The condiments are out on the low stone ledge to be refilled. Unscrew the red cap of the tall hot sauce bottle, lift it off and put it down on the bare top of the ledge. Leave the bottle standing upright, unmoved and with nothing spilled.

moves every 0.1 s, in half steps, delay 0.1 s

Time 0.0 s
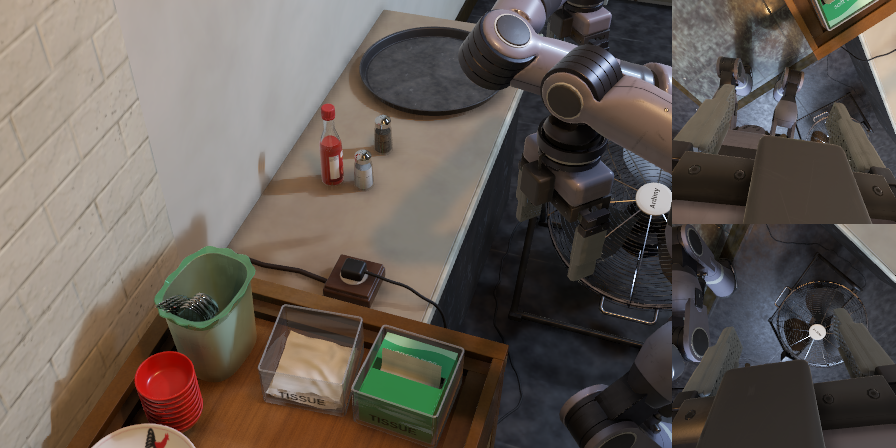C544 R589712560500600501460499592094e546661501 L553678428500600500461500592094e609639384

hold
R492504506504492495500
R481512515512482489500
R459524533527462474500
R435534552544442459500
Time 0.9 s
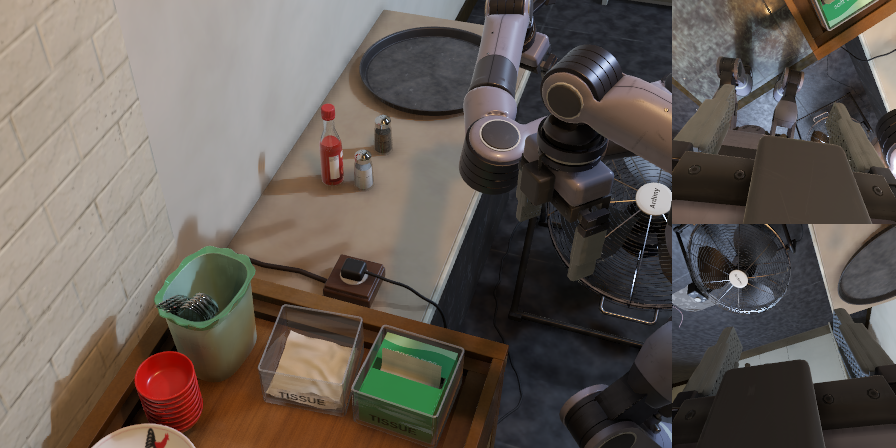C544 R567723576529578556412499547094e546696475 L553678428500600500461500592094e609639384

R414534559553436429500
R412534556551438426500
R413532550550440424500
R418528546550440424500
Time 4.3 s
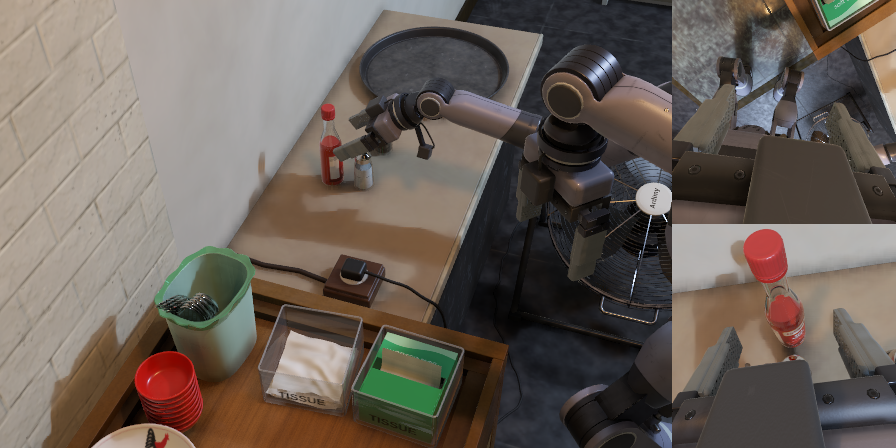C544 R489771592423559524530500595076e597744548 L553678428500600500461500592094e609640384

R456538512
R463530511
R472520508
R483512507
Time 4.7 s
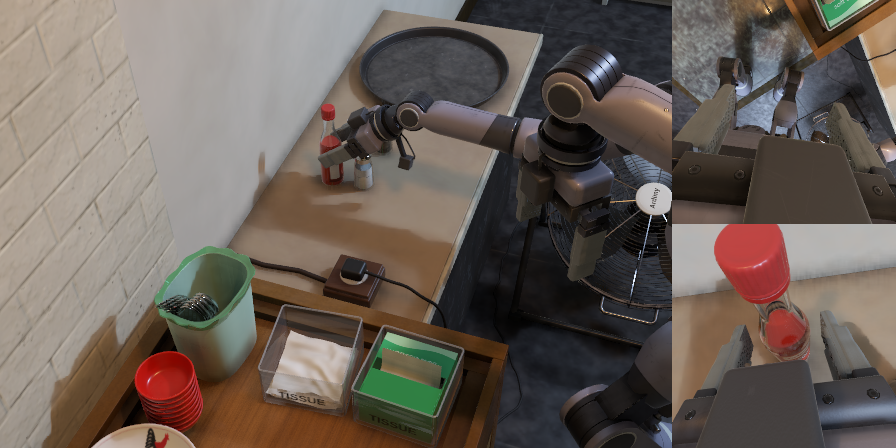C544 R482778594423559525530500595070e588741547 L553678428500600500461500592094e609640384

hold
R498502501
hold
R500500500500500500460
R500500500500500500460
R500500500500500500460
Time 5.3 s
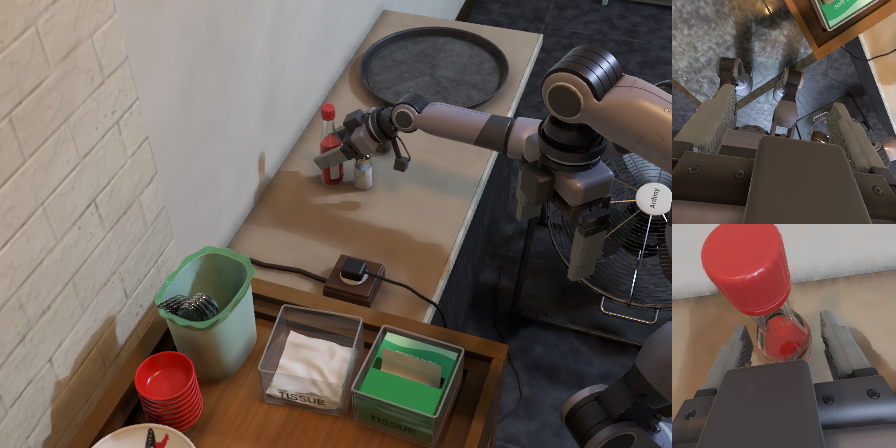C544 R481778595423559525530500595070e586740547 L553678428500600500461500592094e609640384

hold
R500500500500500500460
R500500500500500500490
R500494500500500500490
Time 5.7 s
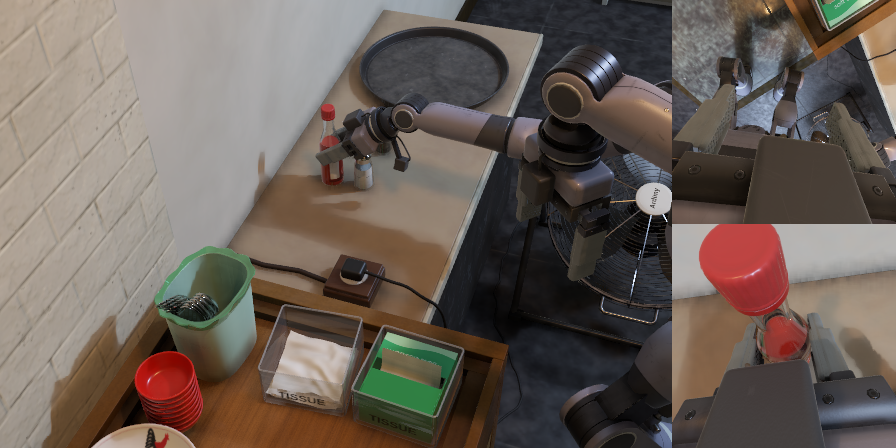C544 R481778595423559525530500595046e586740547 L553678428500600500461500592094e609640384

R500482500500500500490
R498468501
R498456501
R500462500
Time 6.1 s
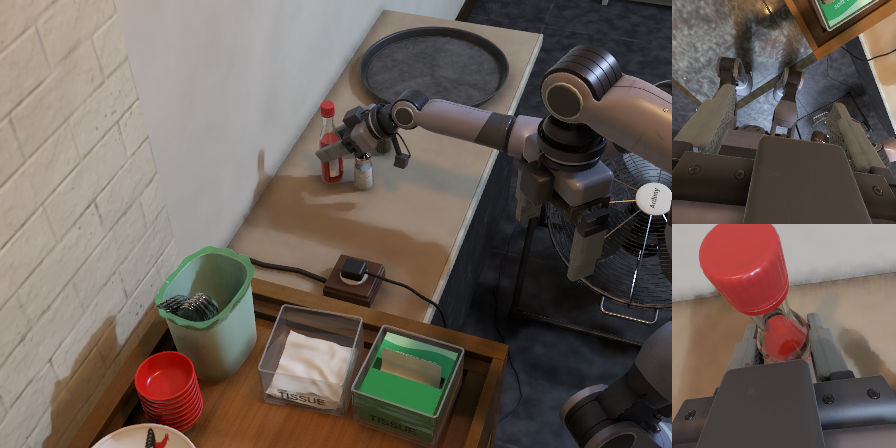C544 R481775595423559525530500595046e587740548 L553678428500600500461500592094e609640384

hold
hold
hold
hold
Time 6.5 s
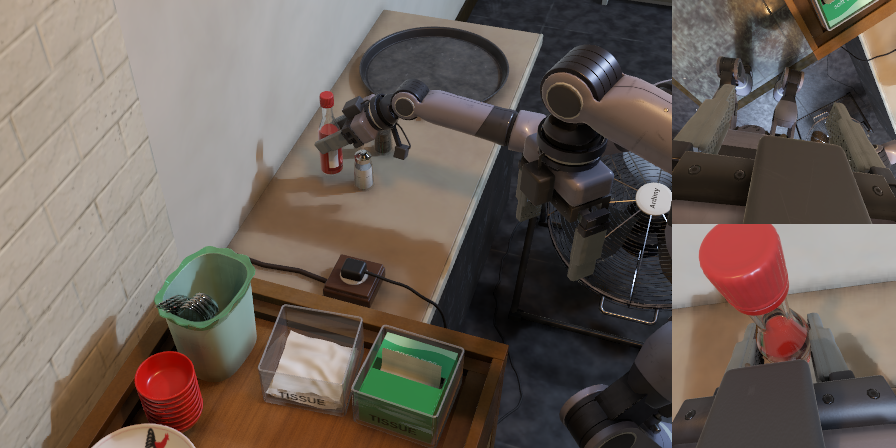C544 R481771595423559525530500595046e588739549 L553678428500600500461500592094e609640384

hold
hold
Le492508493
Le488514490
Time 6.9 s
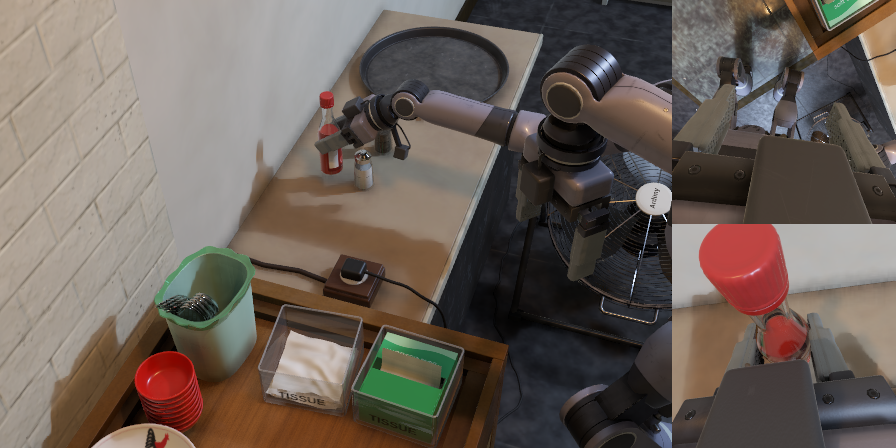C544 R481771595423559525530500595046e587739549 L553678428500600500461500592094e609640384

R500494500 L500502500500500500471
R500482500 Le494510497
R500460500 L500504504500498500500
R502432499 L499510507
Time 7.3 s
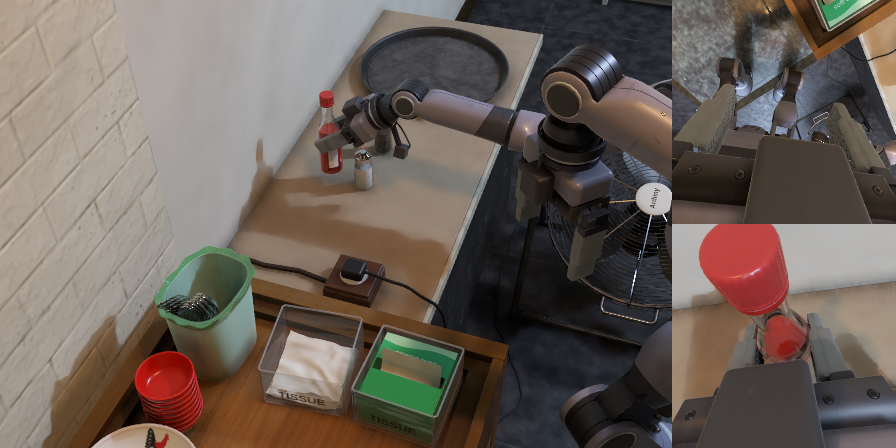C544 R481769595423559525530500595046e588739549 L553678428500600500461500592076e607642383

R503404494500498500500 L500512509500496500500
R508386477500492500500 L500514509500496500500
R515382456501484502500 L500514509500496500500
R526396425501472502500 L500514509500496500500
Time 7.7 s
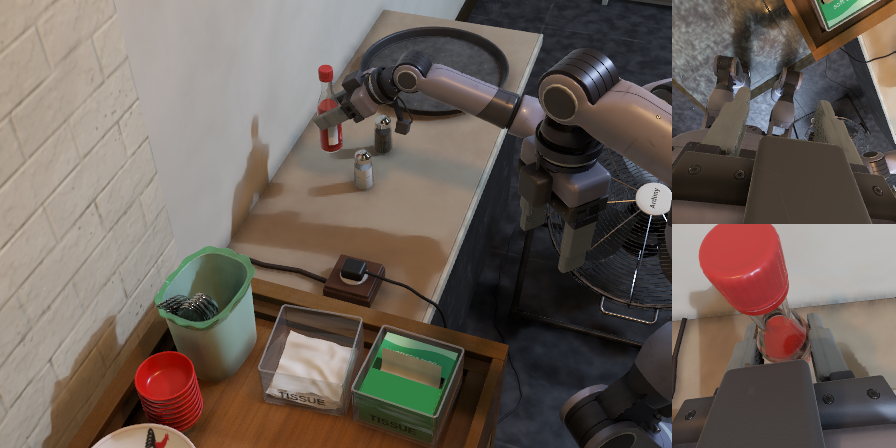C544 R482749591422559522527500596046e590735554 L553680430500600500458500591065e606643384

R535418398500464500500 L500514509500496500500
R541442381500458500500 L500514509500496500500
R546458372500454500500 L500514509500494500500
R548470368500452500500 L499514507
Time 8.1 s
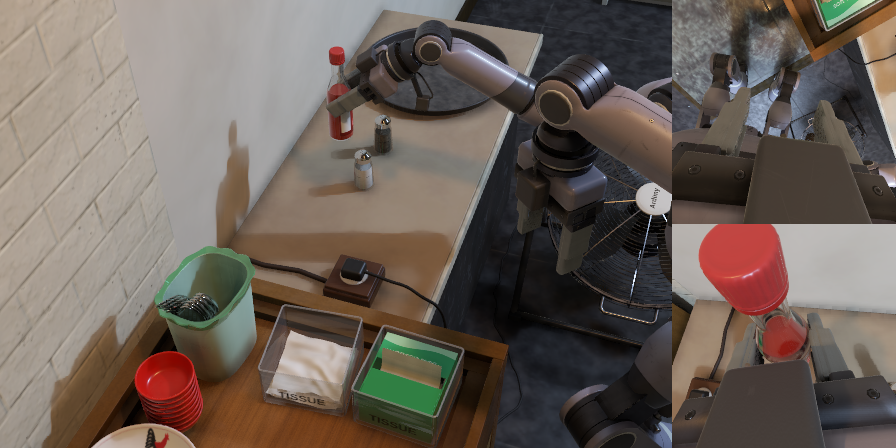C544 R489733570419559502502499600046e596737555 L553683432500600500456500590065e606644384

R550476367500452500500 L499514507500496500500
R554484366500450500500 L499514507500496500500
R555488365500450500500 L500514509500496500500
R555492365499450498500 L499516507500496500500e491512496
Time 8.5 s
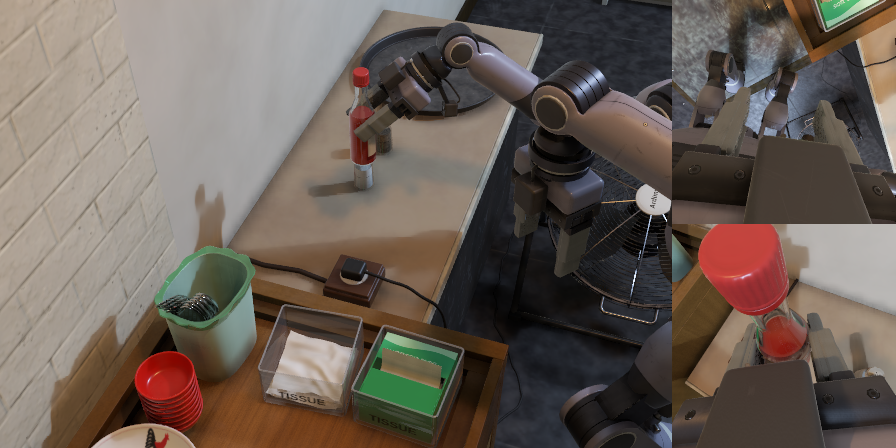C544 R500729543423559475468499595046e601740554 L553686433500600500453500588065e605645385

R555494365497450499500 L499516507500496500500e488514495
R558498365498450501500 L499514507500494500500e492510497
R561502366500450500500 L499514507e496506502
R562504368500450500500 L499516507500496500500e495510498
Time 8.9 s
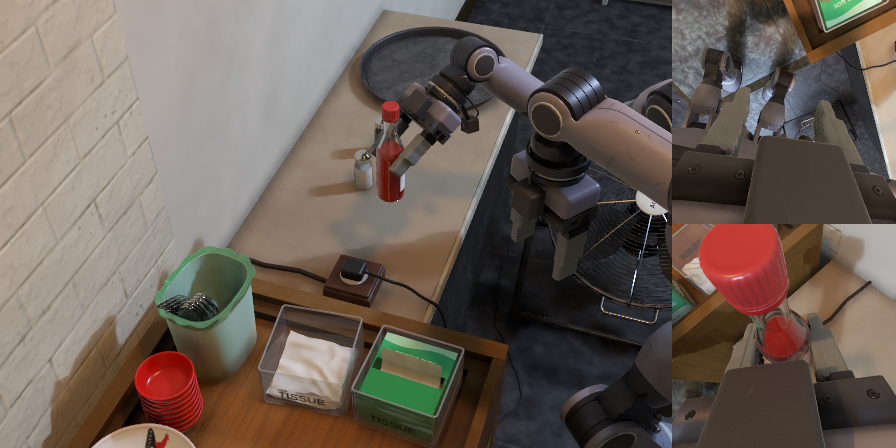C544 R511728515436559450438499578046e602741553 L553689435500600500449500586065e603647384

R562504368499450498500 L500516504500496500500e494512497
R562506368497452499500 L500516504500496500500
R563508370498452501500 L500516504500496500500
R565512371498450501500 L499516507500494500500
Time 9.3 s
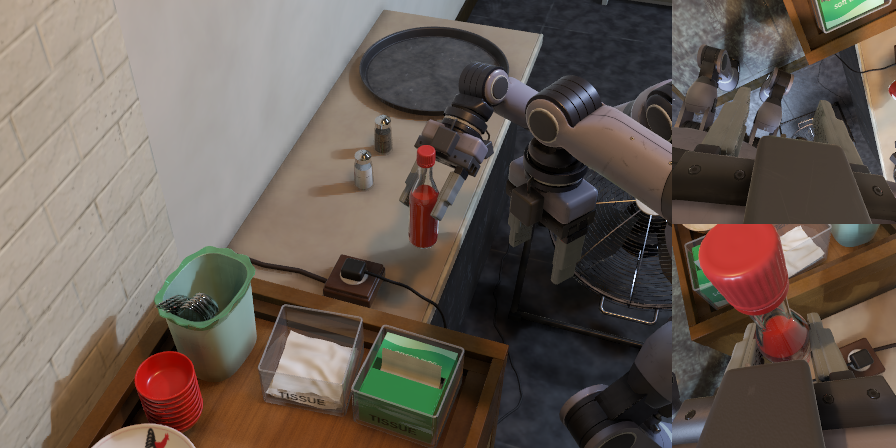C544 R524729489457559432415500553046e598741551 L553693436500600500447500585065e602649384

R567514374500450500500e458502479 L499516507
R567516374499452498500e450506470 L500516504500496500500
R566518377497452499500e446510458 L499516503500496500500
R567522379498452501500e447514447 L500516504500496500500
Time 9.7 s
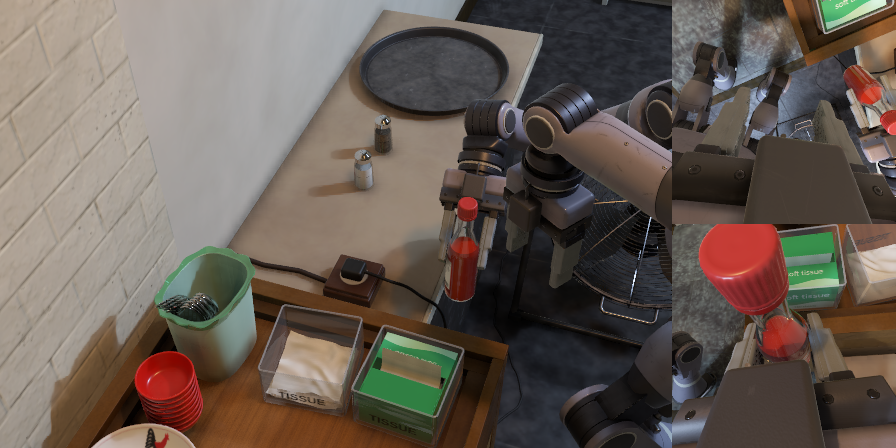C544 R538733463483560422402500521046e588742546 L553696437501600500444501583065e601650384

R564522385498454501500e449518437 L500514504500496500500
R555520403497462499500e457518436 L499514503501496502500
R542518426499470498500e471516445 L499512503500496500500
R530512450500480500500e482510462 L501508502
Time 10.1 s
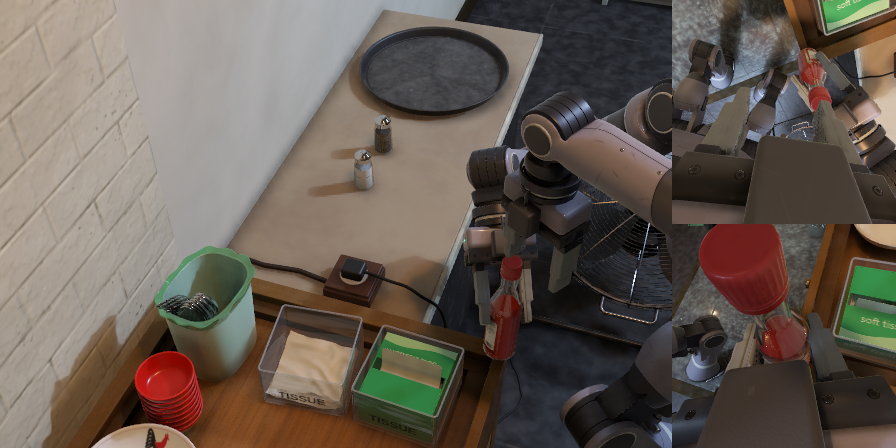C544 R550738441507559420400500492046e579745534 L553699438500600500442500582065e601651384

R518506470498488501500 L501504502500498500500
R509502486
hold
hold
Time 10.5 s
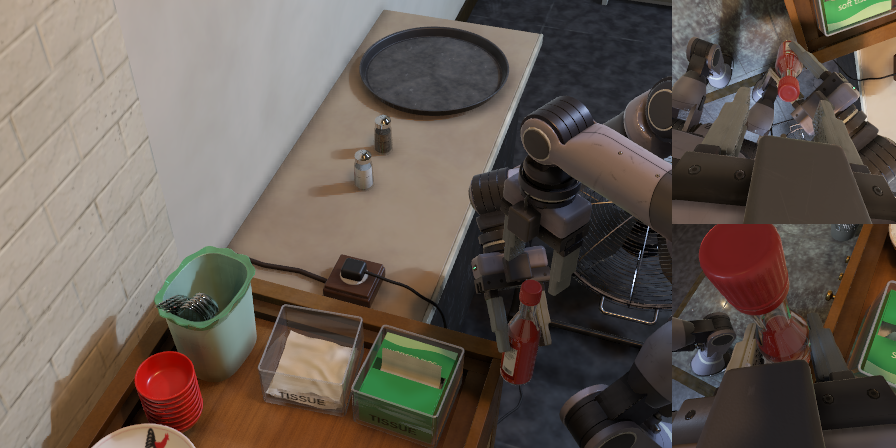C544 R553739436513559420401500484046e578746531 L553700438500600500441500581065e601651384

L503508505
L503520510e492516497
L504536512e486528494
L505546509500500500481e486528491
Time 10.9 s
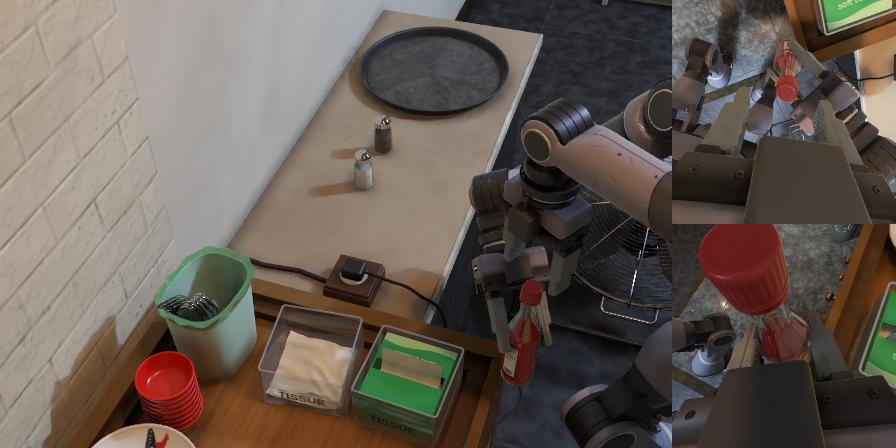C544 R553739436513559420401500484046e578746531 L553703440500600500441500581065e599654384

L503546505
L501540502
L500528500
L500518500
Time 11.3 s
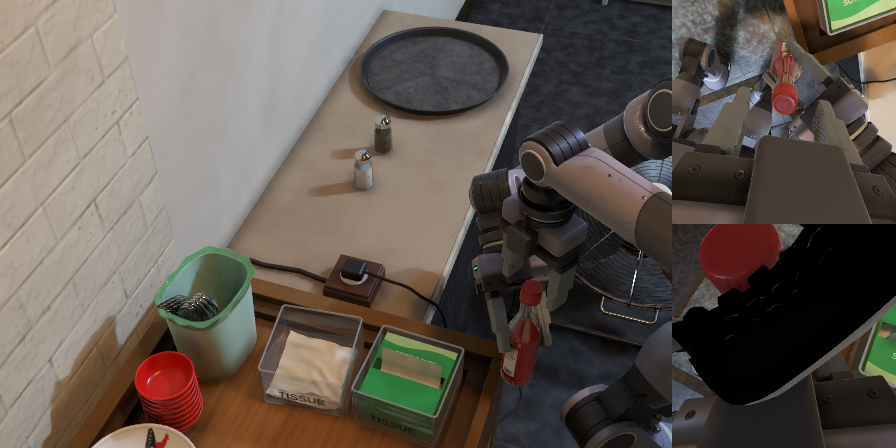C544 R553739436513559420401500484046e578746531 L553712441500600500441500581046e597658383

L500508500
hold
L502500499
L502500499500500500460
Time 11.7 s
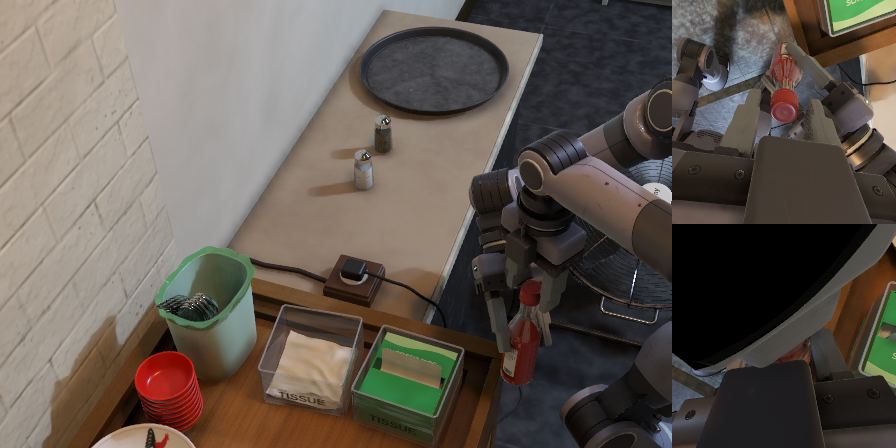C544 R553739436513559420401500484046e578746531 L553714441500600500441500581046e597658382

L500500500500500500460
L500500500500500500460
L500500500
L500500500500500500469
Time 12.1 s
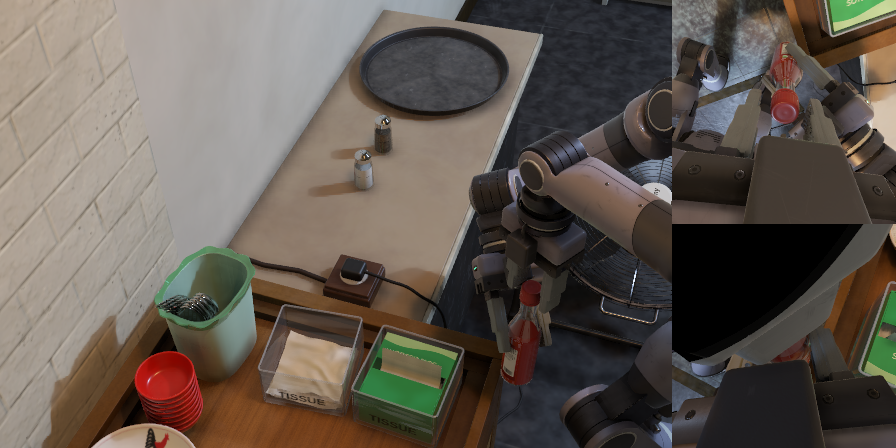C544 R553739436513559420401500484046e578746531 L553714440500600500441500581027e597658382

hold
hold
hold
hold
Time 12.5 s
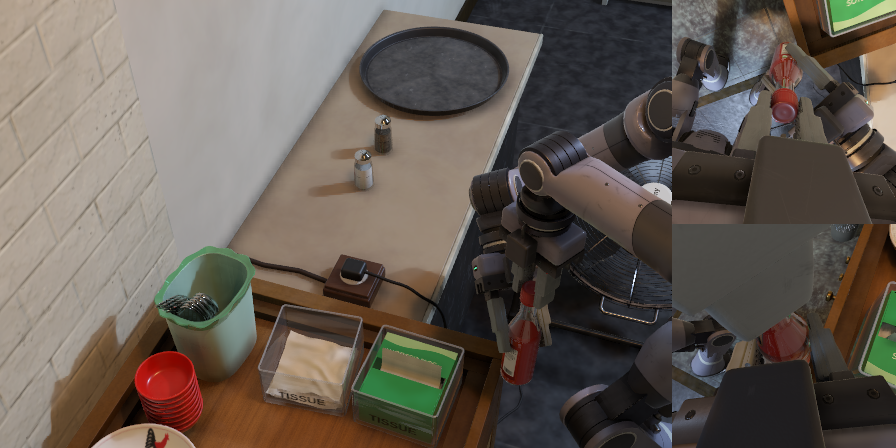C544 R553739436512559420401500484046e578746531 L553714440500600500441500581026e597658382

hold
hold
L500500500500488500500
L500500500500468500500
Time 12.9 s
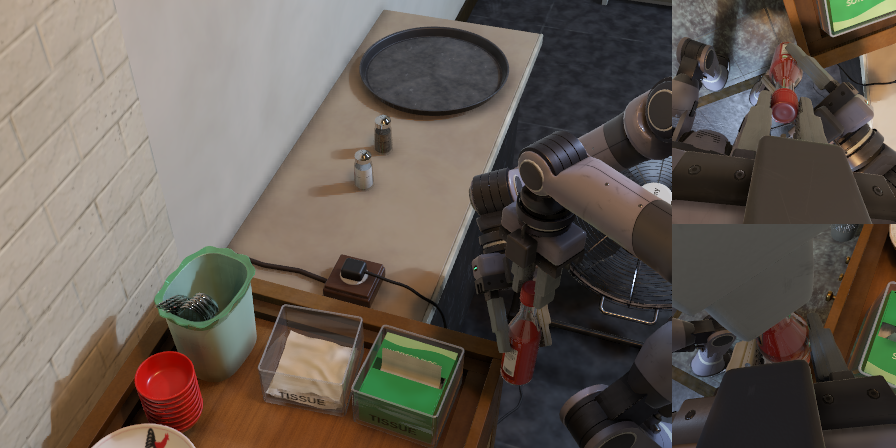C544 R553739436513559420401500484046e578746531 L553714440500600500440500580026e597658382

L500500500500436500500
L500498500500410500500
L500498500498394501500
L502500499498388501500
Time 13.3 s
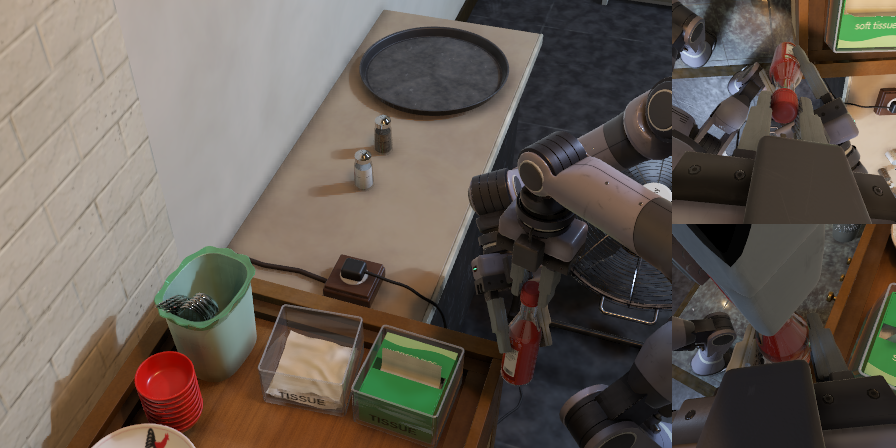C544 R553739436513559420401499484046e578746531 L553713441500600500410500543026e598656383

L502500499498388501500e505492504
L501500497497390499500e500502500
L502498499497390499500
L504498498497388499500e502496504
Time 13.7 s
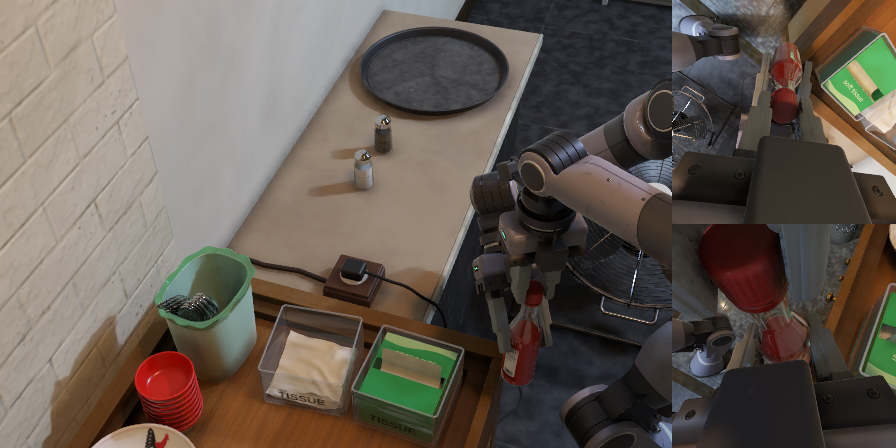C544 R553739435512558420401499484046e578746531 L553713441500600501406500466026e599655384

L504500498497388499500e498502501
L504500498499388498500
L504500500499388498500e497502504
L504500500498390496500
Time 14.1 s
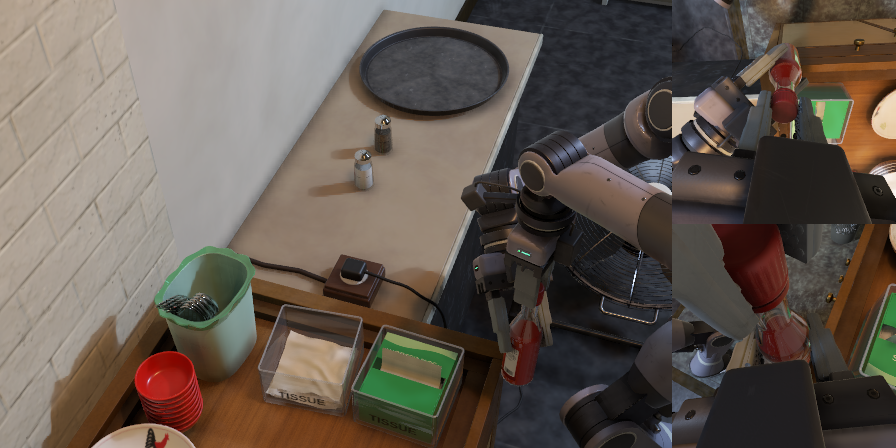C544 R554739435513558420401499484046e578746531 L553713440499600501460501408026e599654383

L504500500498390496500e497506504
L504498500498388496500
L505500502499388498500e496506502
L505500502499390498500
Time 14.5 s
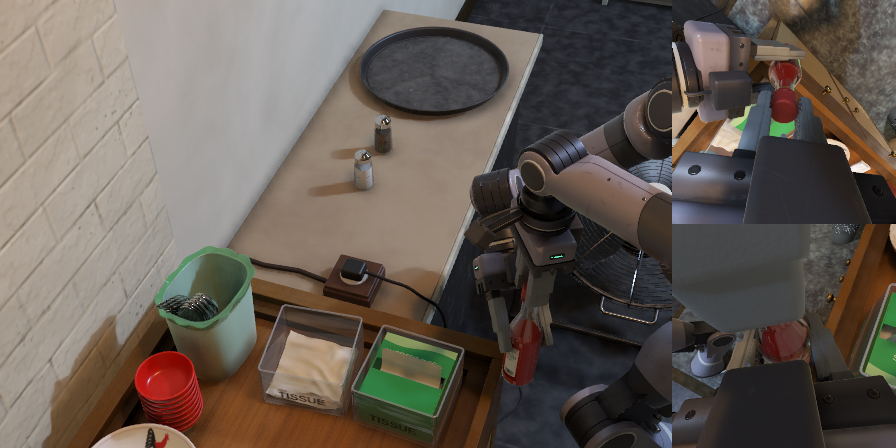C544 R554739436513558420401499484046e578746531 L553713440499600501538501407026e599654383

L505500502498390496500e499504503
L505498502498390496500
L505500502501388497500e496504502
L505500502501390497500e497506499
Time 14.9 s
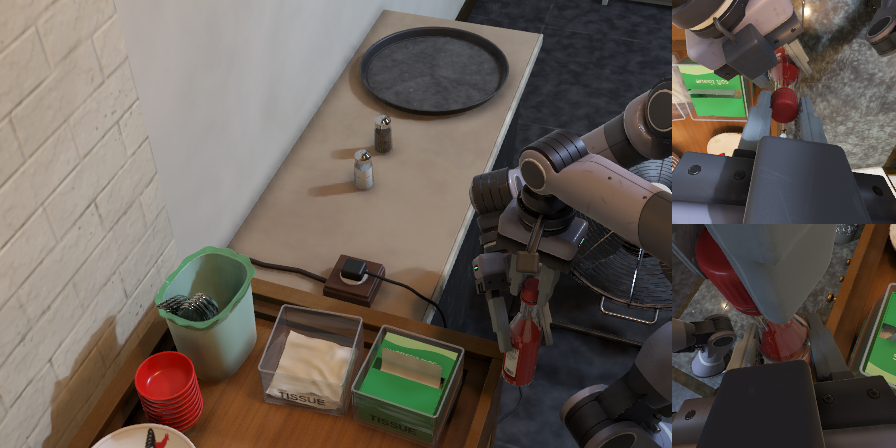C544 R553739436513558419401500484046e578746531 L553713440498600500592501462026e599654384

L505500502501398497500
L504498503501412497500e500500504
L504498503501446497500
L504500503
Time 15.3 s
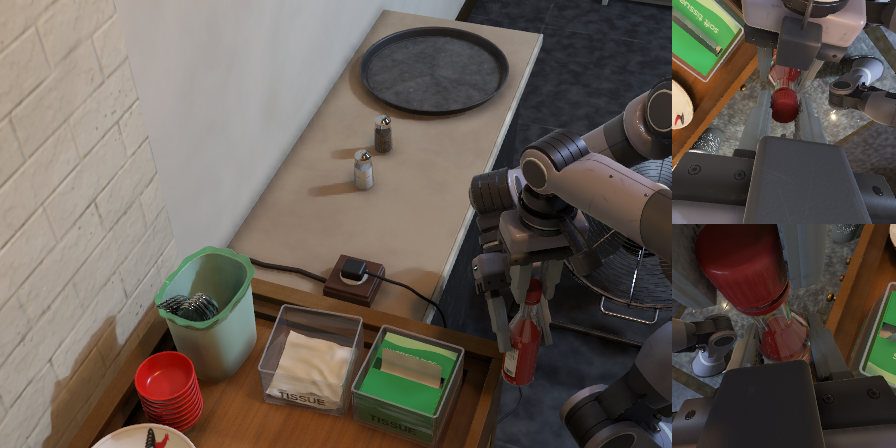C544 R553739436513558420401500484046e578746531 L553713440498600499596502529026e599654384

hold
hold
L504500503502500495526
hold
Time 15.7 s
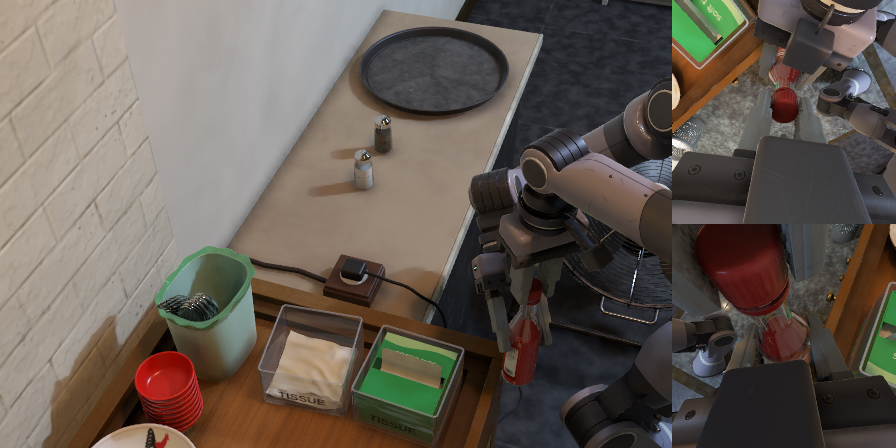C544 R553739436513558420401500484046e578746531 L553713440498600499595502532026e599654384

L504500503501502497500
hold
hold
hold
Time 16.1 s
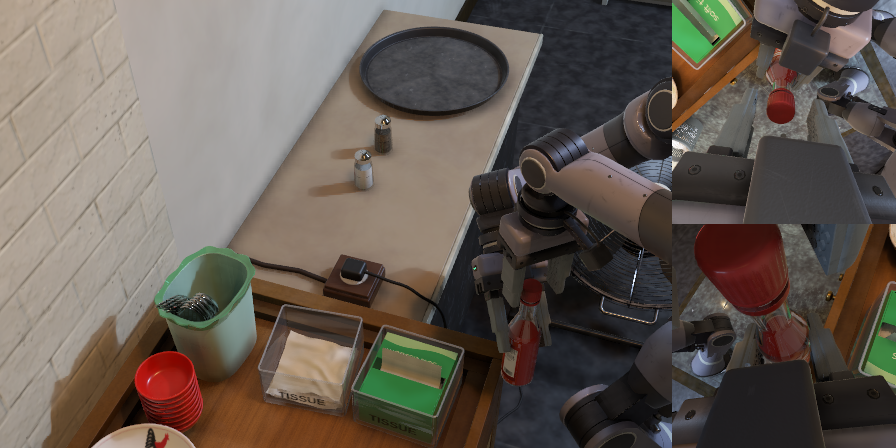C544 R553739436512559420401500484046e578746531 L553713440499600500595501532052e599654384

L502494499
L501482497
R495498507500502500500 L505462488
R490494519500506500500 L512446471
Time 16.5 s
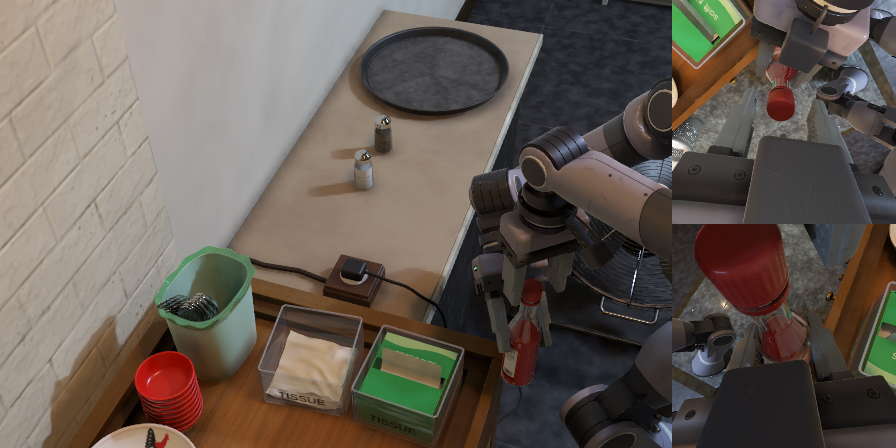C544 R553739436513559420401500484046e578746531 L554710440500600500595500532052e600653383

R477488542500516500500 L522442452
R460480566500526500500 L529450439
R446474591500536500500 L529464435
R437474612500544500500e551478566 L527476436
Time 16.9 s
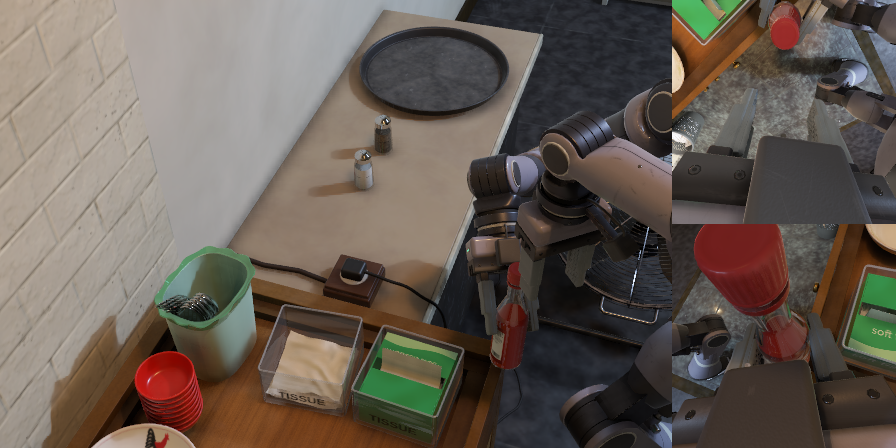C544 R547736446501559419400500498046e583743541 L558699430499600500595501532052e605646372

R434476623500548500500e559484557 L523486449
R431478627500550500500e557490544 L516492467
R430480629500550500500e551494532 L509496482
R431482631500550500500e545498521
